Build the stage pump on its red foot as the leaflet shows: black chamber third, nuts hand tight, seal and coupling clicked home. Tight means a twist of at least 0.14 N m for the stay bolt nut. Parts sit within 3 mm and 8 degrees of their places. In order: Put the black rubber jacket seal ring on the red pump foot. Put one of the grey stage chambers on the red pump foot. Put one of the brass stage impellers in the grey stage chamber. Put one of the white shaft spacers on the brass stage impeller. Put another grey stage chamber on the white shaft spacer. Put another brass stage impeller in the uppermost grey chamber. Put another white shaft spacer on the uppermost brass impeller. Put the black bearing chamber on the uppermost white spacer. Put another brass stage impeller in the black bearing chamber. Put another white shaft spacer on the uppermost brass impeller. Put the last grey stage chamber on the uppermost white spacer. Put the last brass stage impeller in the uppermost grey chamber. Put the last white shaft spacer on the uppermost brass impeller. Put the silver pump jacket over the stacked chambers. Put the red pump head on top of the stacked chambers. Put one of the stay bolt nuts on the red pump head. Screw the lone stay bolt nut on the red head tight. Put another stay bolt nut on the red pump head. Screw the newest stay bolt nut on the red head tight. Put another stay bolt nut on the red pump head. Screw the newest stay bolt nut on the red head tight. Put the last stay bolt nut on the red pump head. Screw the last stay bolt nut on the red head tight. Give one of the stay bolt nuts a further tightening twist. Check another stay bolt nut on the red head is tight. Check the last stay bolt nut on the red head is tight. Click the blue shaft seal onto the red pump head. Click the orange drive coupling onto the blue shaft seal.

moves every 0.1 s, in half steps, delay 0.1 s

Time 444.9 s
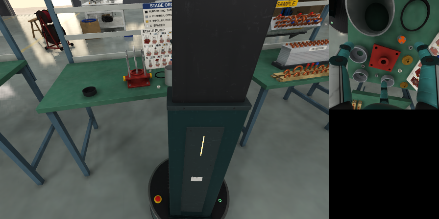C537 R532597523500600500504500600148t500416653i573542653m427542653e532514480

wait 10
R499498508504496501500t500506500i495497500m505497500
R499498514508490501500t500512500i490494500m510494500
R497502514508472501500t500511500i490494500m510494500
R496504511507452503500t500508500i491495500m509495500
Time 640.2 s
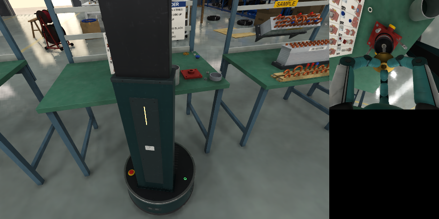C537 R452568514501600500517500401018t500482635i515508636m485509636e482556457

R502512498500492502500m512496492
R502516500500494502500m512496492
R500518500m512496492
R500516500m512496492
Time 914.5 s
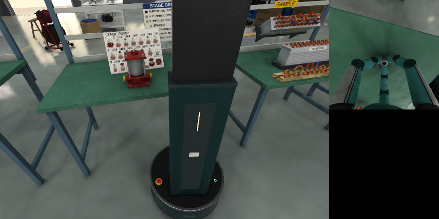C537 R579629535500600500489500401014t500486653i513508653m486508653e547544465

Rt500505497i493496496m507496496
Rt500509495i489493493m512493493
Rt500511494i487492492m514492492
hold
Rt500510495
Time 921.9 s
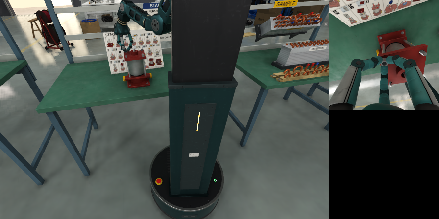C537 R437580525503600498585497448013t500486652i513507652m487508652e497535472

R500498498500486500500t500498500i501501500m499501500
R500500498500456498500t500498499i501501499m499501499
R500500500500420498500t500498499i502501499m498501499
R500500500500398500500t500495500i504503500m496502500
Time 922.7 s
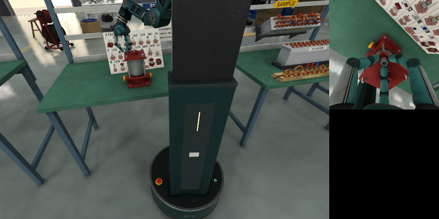C537 R437580524503600502588496548027t500477653i519511653m482511652e495529481

R500500502500386500500
R500500500500386500500
R500498498498392500500
R500496498498430500500
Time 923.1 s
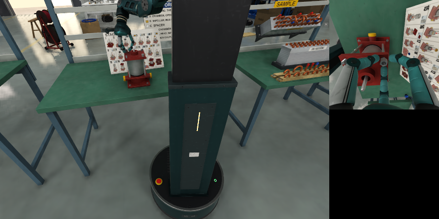C537 R437580524501600504524496597027t500478652i519511653m482511652e486516490

hold
hold
hold
R500500500500500500500
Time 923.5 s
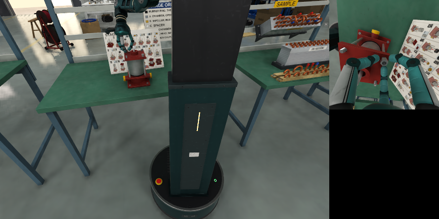C537 R437580524500600503503497600027t500478652i519511653m482511652e482509492

hold
Rt500504501i495497500m503498501
hold
R500500502t500505500i495497500m504498500
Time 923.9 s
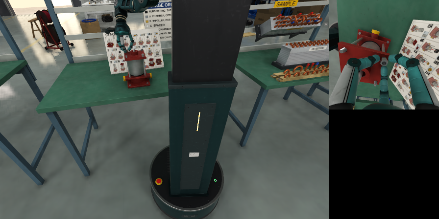C537 R437580524500600503503497600023t500480653i517510653m483510653e482508493

Rt500506500i495497500m505497500
Rt500506500i495497500m505497500
Rt500501500i495497500m505497500
Rt500505497i495497497m505497497
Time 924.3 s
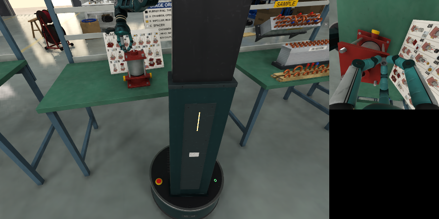C537 R437580524500600503503497600014t500485654i513507654m486508654e482508493

Rt500509495i490494493m510494493
Rt500513493i486492490m514492490
R500500500t500512494
R500498500500502500500i487492492m513492492
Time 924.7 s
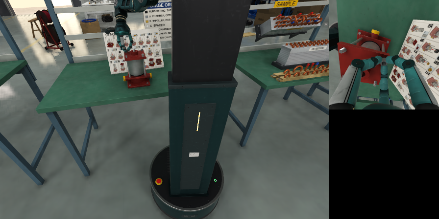C537 R437580524500600503503497600012t500486652i512507652m487507652e482508493

hold
R500498500500514500500
R500498500500534500500
R500498500502562500500
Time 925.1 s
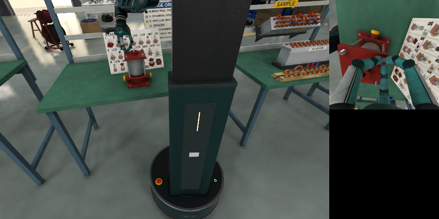C537 R437580524501600503511497599012t500486652i512507652m487507652e482509493

R500498502502590500500
R500500502500608500500
R500500500500614502500
R500498500502614502500
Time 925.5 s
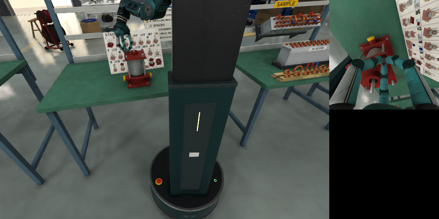C537 R437580524503600502570496571012t500486652i511507652m487507652e490521487

R500498500502614500500
R500500500500616500500
R500500500500614500500
R500498500502602500500
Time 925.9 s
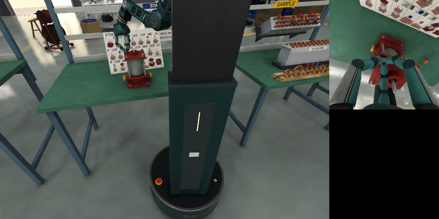C537 R437580525504600499600496495012t500486652i512507652m487507652e496532478

R498498500502580500500
R498498500502552502500
hold
R498498500500506500500
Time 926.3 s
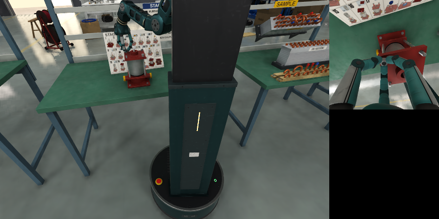C537 R437580524503600498585497447012t500486652i512507652m487507652e497535472

hold
hold
R498498500500494500500t500505498i493496497m507496497
R500498500500492500500t500499500i499500500m501500500
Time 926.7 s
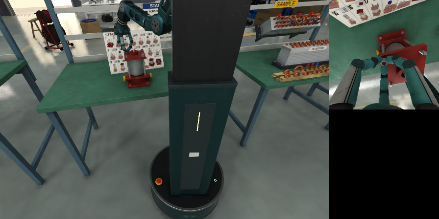C537 R437580524503600499584497446012t500486652i512507652m487507652e497535471

R500498500498492500500i501500500m499500500
R500500500498486498500t500499499i501501499m499501499
R500500498498454498500t500498499i501501499m499501499
R500500498500418500500t500497500i502501500m498501500
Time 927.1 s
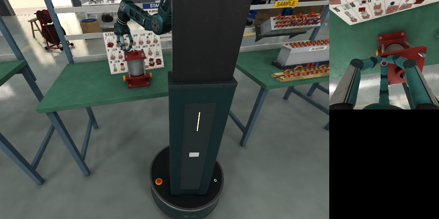C537 R437580524504600499589496455016t500484652i514508652m485509652e497535472

R500500500500396500500t500495500i506503500m495503500
R500500500498388500500i506504499m496502500
R500500502498386500500t500497500i504502500
R500500502498386502500i501501500
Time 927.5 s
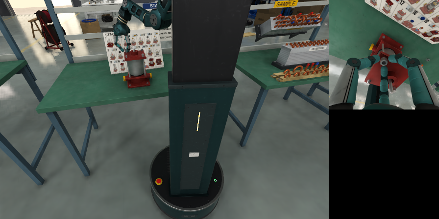C537 R437580524504600502596496529027t500479652i519511652m481511652e496531479

R500500500498386500500
R500498500500386500500
R498498500500386500500
R498498500498394500500
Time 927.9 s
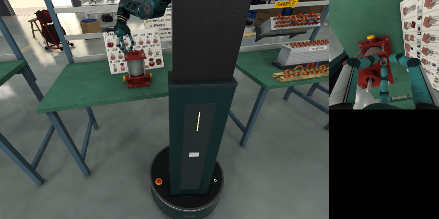C537 R437580525502600504543496590028t500478652i520511652m481511652e489520488

R498498498498432500500
R500498498498474500500
hold
R502500500500500500500
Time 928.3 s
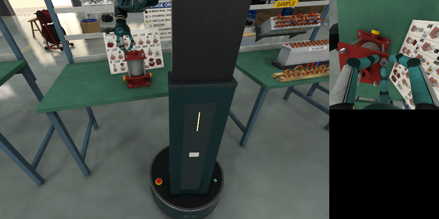C537 R437580524500600503503497600028t500478652i520511652m481511652e482508493

hold
Rt500502500i498499500m502499500
Rt500504500i496498500m504498500
Rt500504500
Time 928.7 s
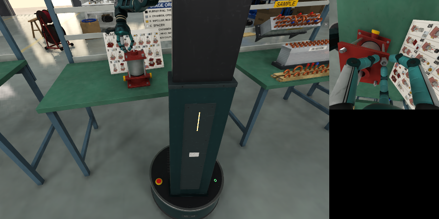C537 R437580524500600503503497600026t500479652i519511652m482511652e482508493

Rt500504500i496498500m504498500
Rt500504500i496498500m504498500
Rt500504500i496498500m504498500
Rt500502500i496498500m504498500
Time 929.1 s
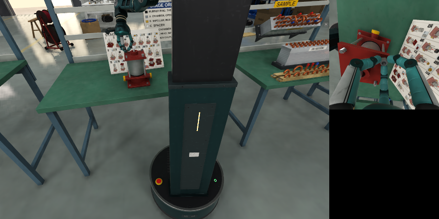C537 R437580524500600503503497600016t500484652i514508652m486508653e482508493

Rt500499500i496498500m500500499
Rt500503498i497498498m504497497
Rt500508496i492495495m510494495
Rt500509497i491495495m511494495
R500500500500502500500t500508497
R500500500500508500500i492495495
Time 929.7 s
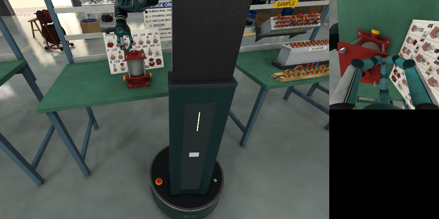C537 R437580524500600503504497600012t500485652i512507652m487507652e482508493

R500500500500524500500
R500500500500546500500
R500500500502576500500
R500500500502600500500
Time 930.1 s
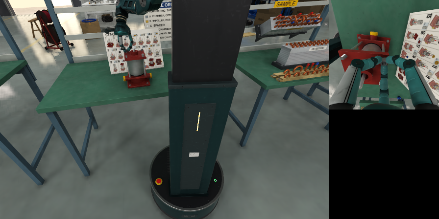C537 R437580524502600503528496596012t500485652i512507652m487507652e484512491

R500500500500612500500
R500500500500614502500t500509495i490494494m512493493
R500500500500614502500t500510495i488493493m513492492
R500500500502614500500m514491492
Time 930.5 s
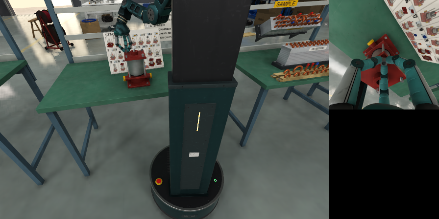C537 R437580524504600501589496546012t500486652i512507652m487507652e493526483

R500500500502616500500t500510495m513492492
R500500500502612500500m513492492
R500500500500590502500m513492492
R500500500500566502500
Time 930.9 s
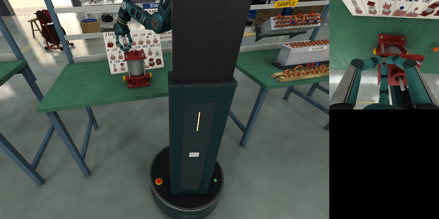C537 R437580524504600499594496467012t500486652i512507652m487507652e497534474

R500500500500536500500
Rt500509496i490494494m511493494
Rt500507497i492495496m509494495
Rm509494495
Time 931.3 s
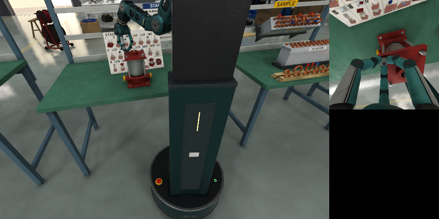C537 R437580524503600498585496447012t500485652i512507652m487507652e497535472

Rt500505498i494496497m507495497
R500498500500498500500t500502499i498499499m502498499
R500498500500494500500t500499500i500500499m499500500
R500500500500494500500i501500500
R500500500500488500500t500498500i501501500m499501500
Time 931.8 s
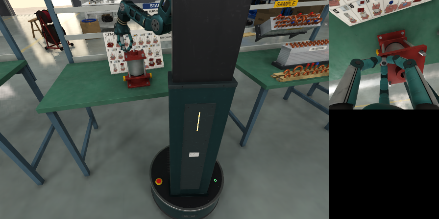C537 R437580524503600498586497450015t500484652i513508652m486508653e497535472

R500500500500454500500t500498500i502501500m498501500
R500500500500420498500t500495500i505503500m496502500
R500500500500398500500
R500500500498388500500m497502500
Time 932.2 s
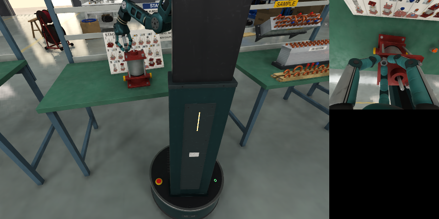C537 R437580524504600500599496487022t500480652i517510652m483510653e497534474

R500500502498384500500
R500500500500386500500t500499500
R500500500500386502500
R500498500498386500500
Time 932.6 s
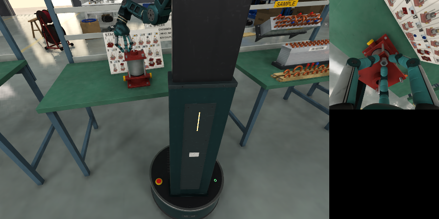C537 R437580524503600503576495565027t500478652i519511652m481511653e493526483

R498498502498386500500
R498498500498392500500
R500498498498432500500
R501498496500474500500
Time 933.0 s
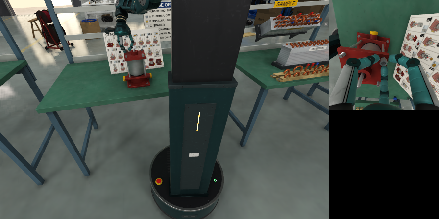C537 R437580524500600503508497600027t500478652i519511652m481511653e483511492

R500500498500496500500
hold
hold
Rt500503500i498499500m503498500
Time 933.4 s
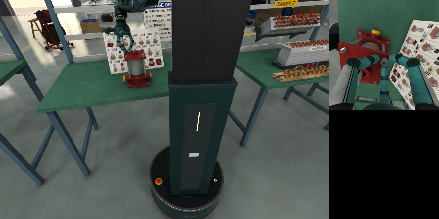C537 R437580524500600503503497600027t500478652i519511652m481511653e482508493

R500502502t500505500i496498500m505497500
Rt500505500
Rt500505500i496498500m505497500
Rt500505500i496498500m505497500
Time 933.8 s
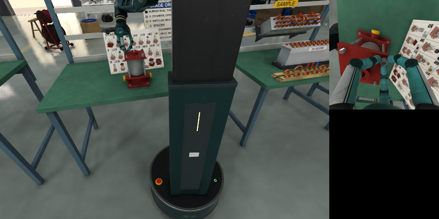C537 R437580524500600503503497600018t500483652i515509652m485509653e482508493

Rt500501500i496498500m501499499
Rt500499500i496498500
Rt500504498i497498498m506497497
Rt500509497i493496496m511494496
Rt500510496i491495495m513493495
Rm512493494
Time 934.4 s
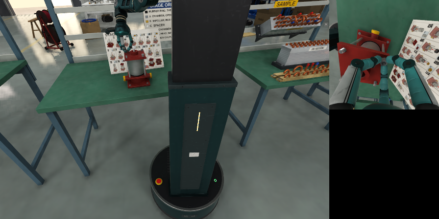C537 R437580524500600503503497600013t500485653i512507652m487507653e482508493

R500500500500502500500i491495495
R500500500500508500500m511493494
R500500500500524500500
R500500500500546500500
R500500502502576500500
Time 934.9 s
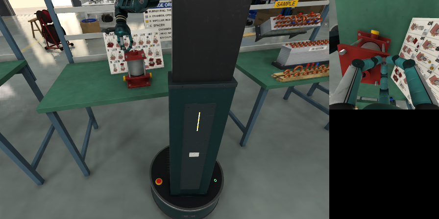C537 R437580524501600503511497599012t500485653i512507652m487507653e483510492

R500500502502600500500
R500500500500612502500
R500500500500614502500t500511495i490494494m513492493
R500500500500614500500t500512494i488493493m514491491
